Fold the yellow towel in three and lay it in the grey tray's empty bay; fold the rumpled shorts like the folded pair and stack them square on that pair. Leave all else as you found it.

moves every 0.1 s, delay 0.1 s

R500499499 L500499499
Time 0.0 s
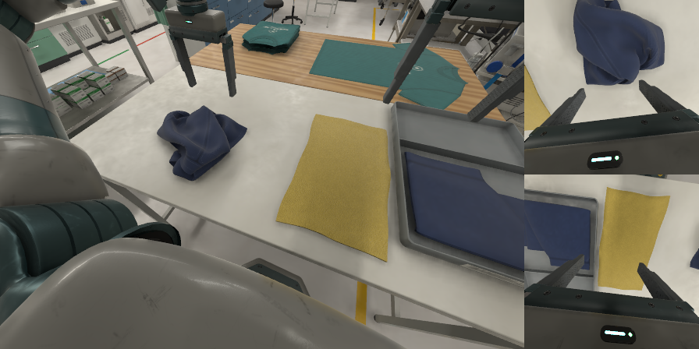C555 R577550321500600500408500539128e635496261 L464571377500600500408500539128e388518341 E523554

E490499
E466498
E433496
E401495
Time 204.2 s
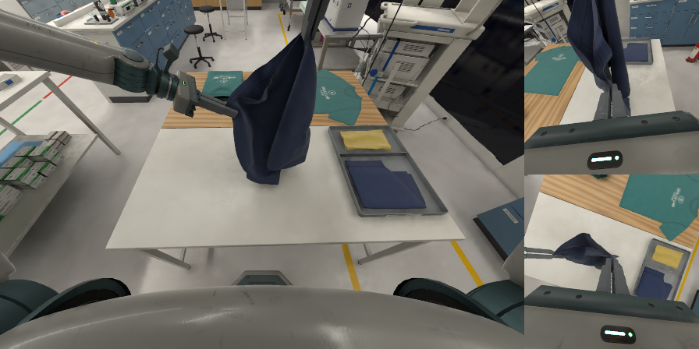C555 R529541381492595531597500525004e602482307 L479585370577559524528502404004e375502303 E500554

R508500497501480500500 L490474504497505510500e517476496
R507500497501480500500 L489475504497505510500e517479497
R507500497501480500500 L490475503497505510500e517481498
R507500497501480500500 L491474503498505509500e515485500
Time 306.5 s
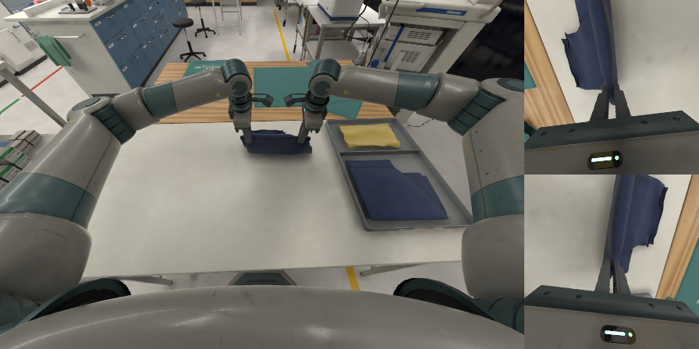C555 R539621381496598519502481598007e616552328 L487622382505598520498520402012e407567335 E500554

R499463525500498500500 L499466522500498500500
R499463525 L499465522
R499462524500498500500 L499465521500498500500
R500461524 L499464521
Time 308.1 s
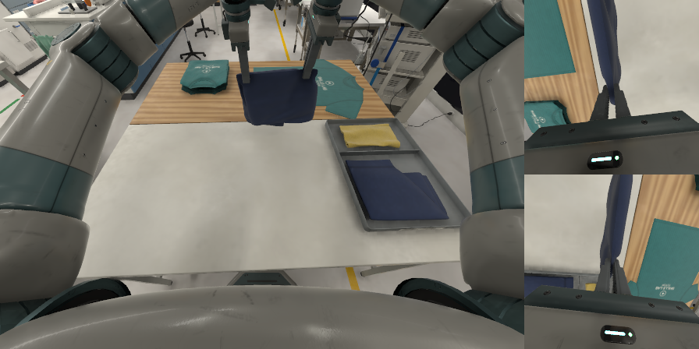C555 R538575407494599516495483598007e597528334 L487577404504598517506517402012e423537340 E500554

hold
L499498498
hold
hold
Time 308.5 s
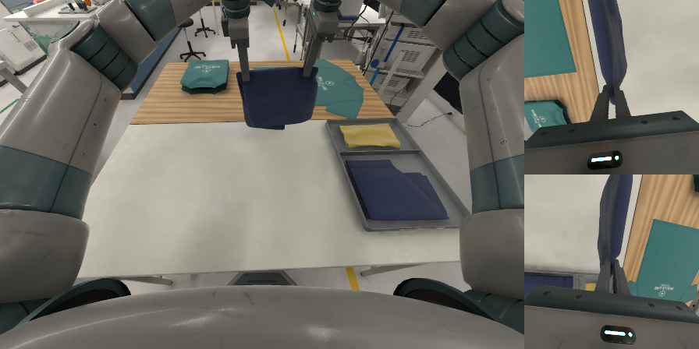C555 R538574407494599516495484599007e597528334 L487576404504598517506517402012e423537339 E500554

hold
hold
hold
hold
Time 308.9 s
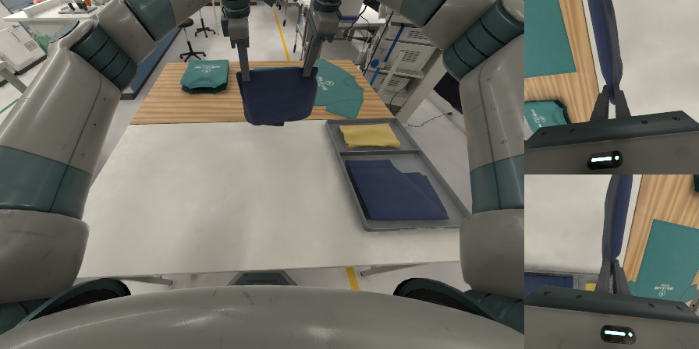C555 R538574407494599516495484598007e597528334 L487576404504598517506517402012e423537340 E500554

hold
hold
hold
hold
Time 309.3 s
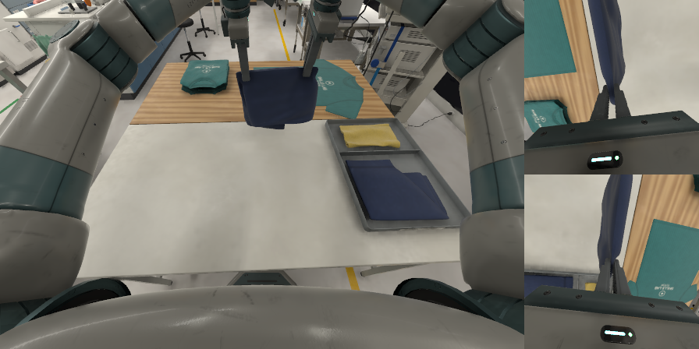C555 R538574407494599516495484598007e597528334 L487576404504598517506517402012e423537340 E500554

hold
hold
hold
hold
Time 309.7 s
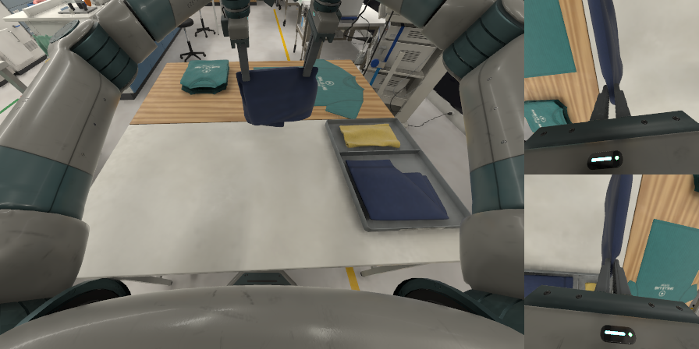C555 R538574407494599516495484598007e597528334 L487576404504598517506517402012e423537339 E500554

hold
hold
hold
hold
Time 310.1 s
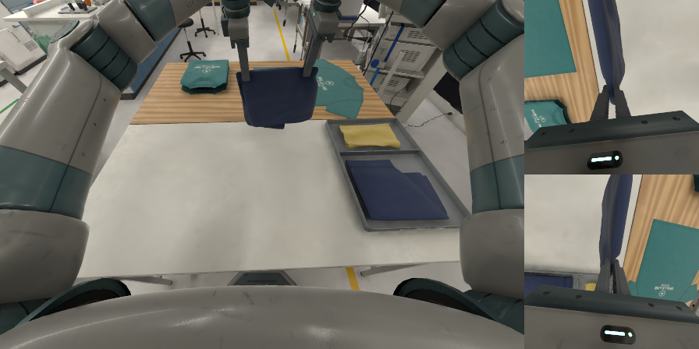C555 R538574407494599516495484598007e597528334 L487576404504598517506517402012e423537340 E500554

hold
hold
hold
hold
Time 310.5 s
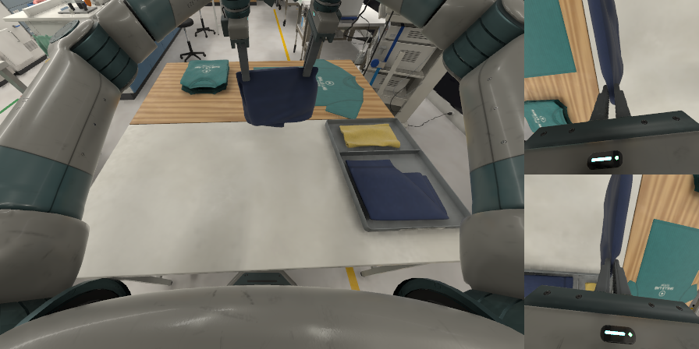C555 R538574407494599516495484598007e597528334 L487576404504598517506517402012e423537339 E500554

hold
hold
hold
hold
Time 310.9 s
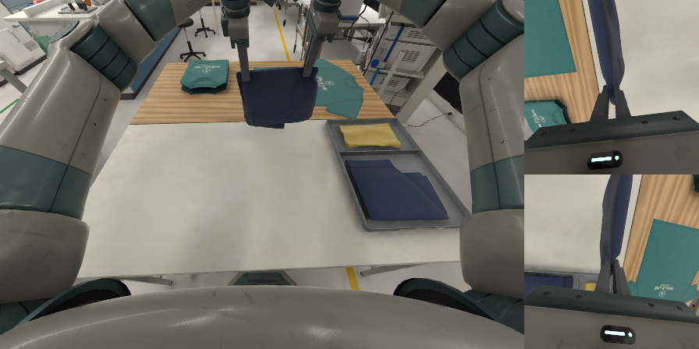C555 R538574407494599516495484598007e597528334 L487576404504598517506517402012e423537340 E500554

hold
hold
hold
hold
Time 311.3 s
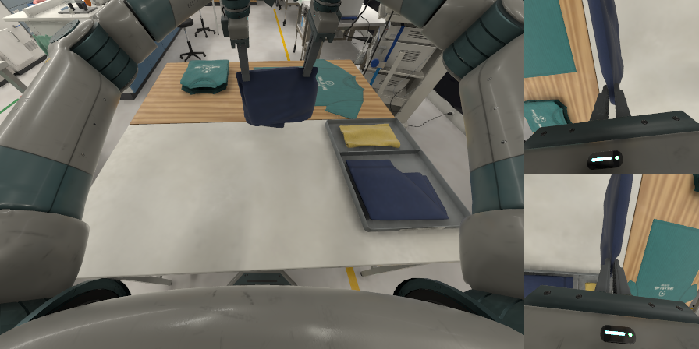C555 R538574407494599516495484598007e597528334 L487576404504598517506517402012e423537340 E500554

hold
hold
hold
hold
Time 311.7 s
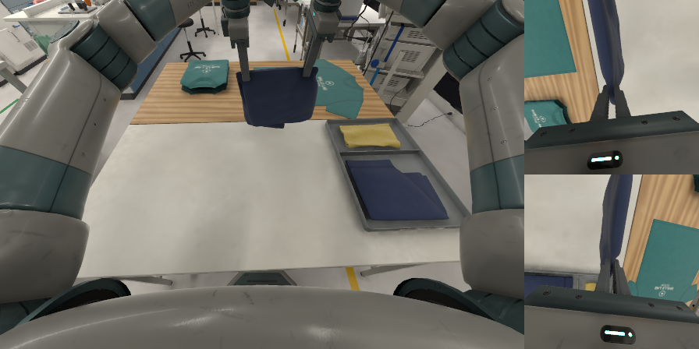C555 R538574407494599516495484598007e597528334 L487576404504598517506517402012e423537340 E500554

hold
hold
hold
hold
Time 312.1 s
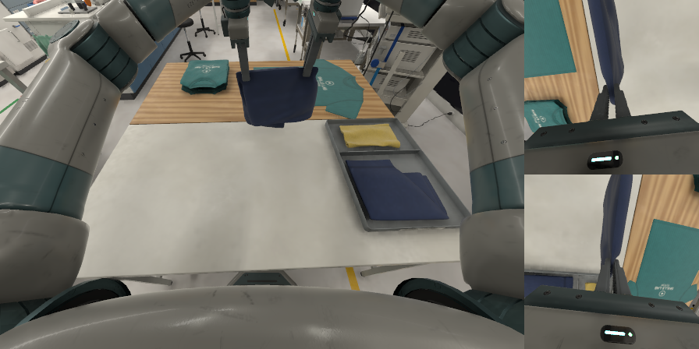C555 R538574407494599516495484598007e597528334 L487576404504598517506517402012e423537340 E500554

hold
hold
B500499500
B498494500
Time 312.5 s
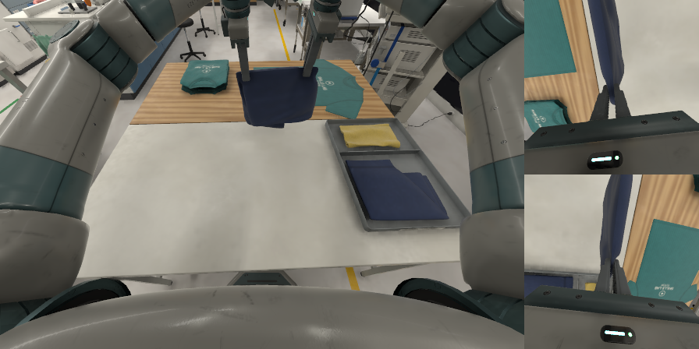C555 R538574407494599516495484598007e597528334 L487576404504598517506517402012e423537340 E500554

B496485500
B494476500
B492468500
B489460500
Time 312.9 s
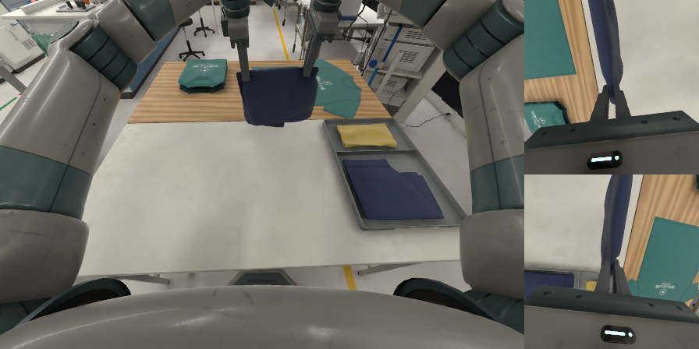C555 R538574407495599516495484598007e598528333 L487576404505598517506517402012e424537339 E500554

B487453500
B486448500
B485443500
B484439500
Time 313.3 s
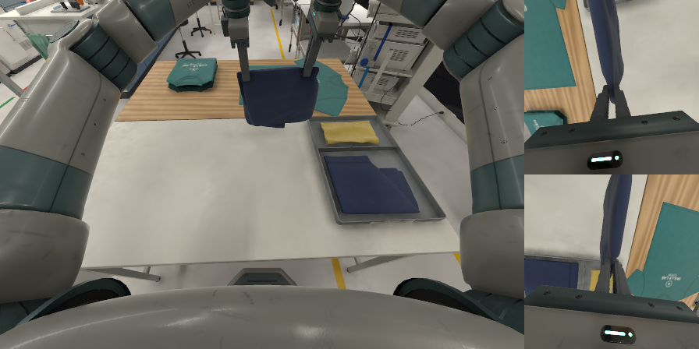C555 R538574407494599516495484598007e597528333 L487576404504598517506517402012e423537339 E500554

B484436500
B483434500
B482433500
B482433500
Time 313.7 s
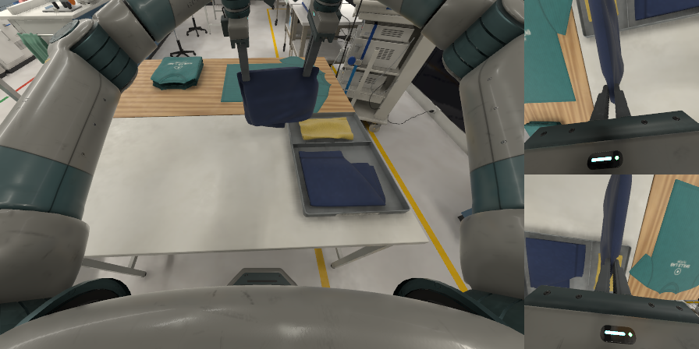C555 R538574407494599516495484599007e600528332 L487576404504598517506517402012e427537338 E500554

B483434500
B484437500
B485441500
B486446500
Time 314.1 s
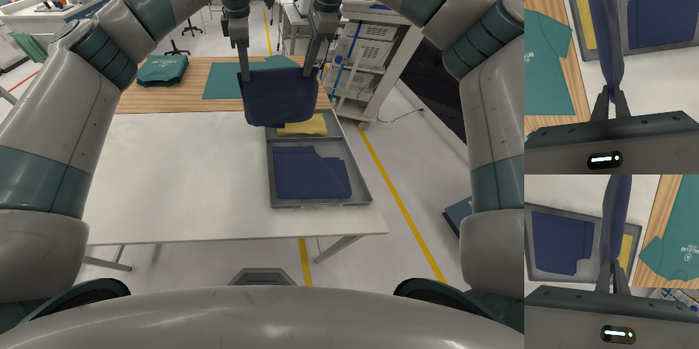C555 R538574407494598516495483598007e596528334 L487576404504598517506517402012e423537340 E500554

B487452500
B489459500
B491466500
B493473500
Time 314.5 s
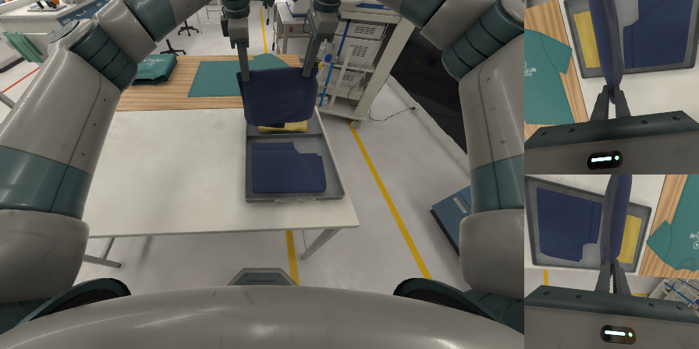C555 R537574407494598516495483598007e597528334 L486576404504598517506517402012e424537339 E500554

B495481500
L498499499 B497490500
hold
hold
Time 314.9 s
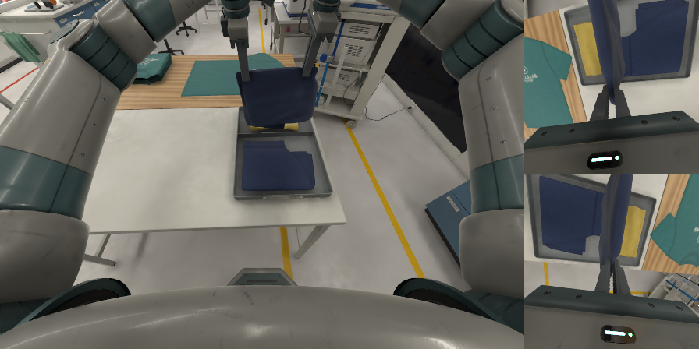C555 R537574407494598516495483598007e595528334 L486576404504598517506517402012e422537340 E500554

hold
hold
hold
R501498498
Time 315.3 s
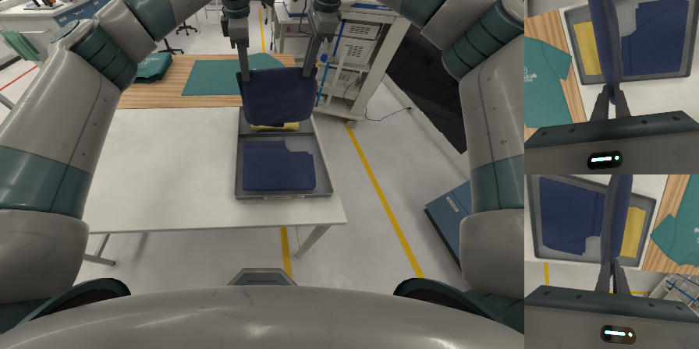C555 R538574407494599516495484598007e597528333 L487576404504598517506517402012e424537339 E500554

hold
hold
hold
hold
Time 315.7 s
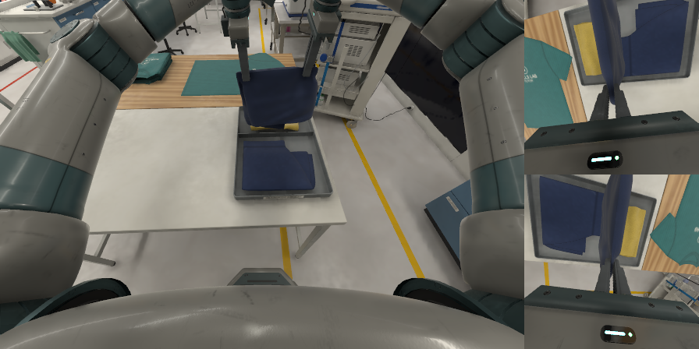C555 R538574407494599516495484598007e597528334 L487576404504598517506517402012e423537340 E500554

hold
hold
hold
hold
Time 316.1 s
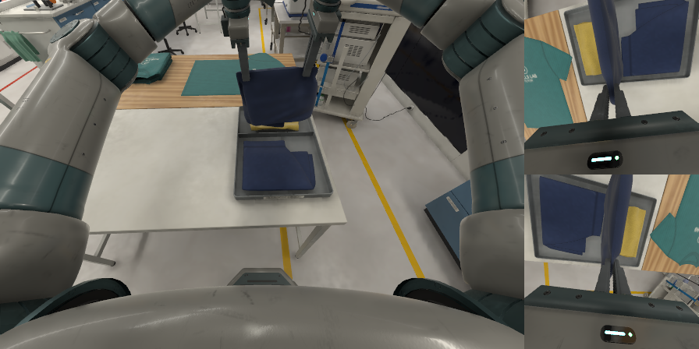C555 R538574407494599516495484598007e597528334 L487576404504598517506517402012e423537340 E500554

hold
hold
hold
hold
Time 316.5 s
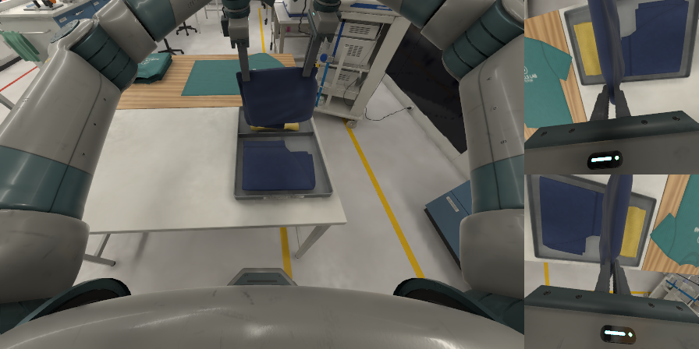C555 R538574407494599516495484598007e597528334 L487576404504598517506517402012e423537340 E500554

hold
hold
hold
R500501499 L499501499
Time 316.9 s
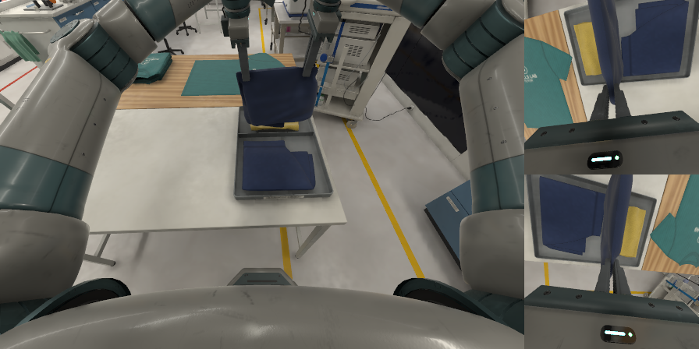C555 R538574407494599516495484598007e597528334 L487576404504598517506517402012e423537339 E500554

R500503500501500500500 L499504499501500500500
R500507501502500500500 L499508500502500500500
R500510501503500500500 L500511500
R500513501504499501500 L500515500503500500500
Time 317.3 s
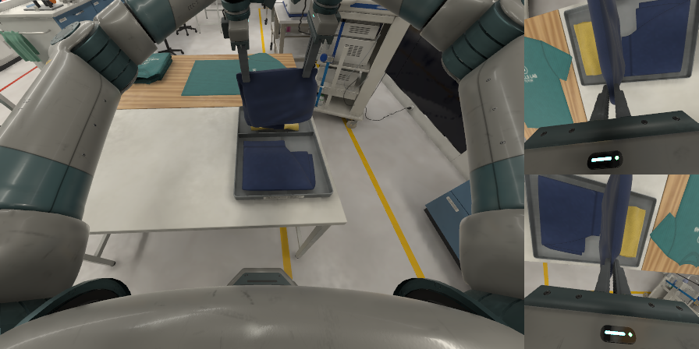C555 R538576407494598517495482598007e598530334 L487578405504598518506518402012e422539340 E500554

R500516500505499501500 L500517499504501500500
R500516495505500501500 L500517495505501500500
R500516490506500500500 L500516490506500500500
R501514485506500500500 L500516484506500500500
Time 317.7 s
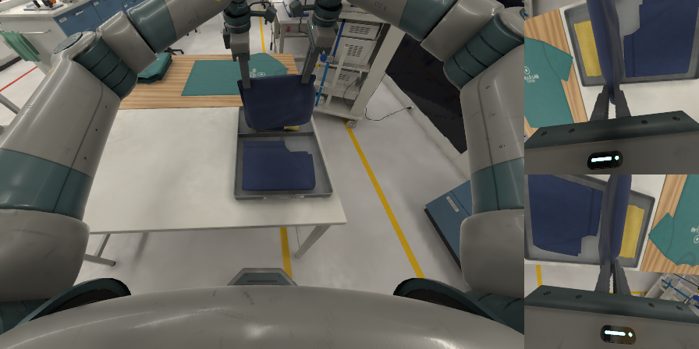C555 R538582407493597522495477597007e602533332 L487584404504597523505523403012e418543339 E500554

R500514481506500500500 L501514481506500500500
R501514480506500501500 L500514480506500501500
R500515480505500501500 L500514481505500501500
R501515482505499501500 L500515482505500500500
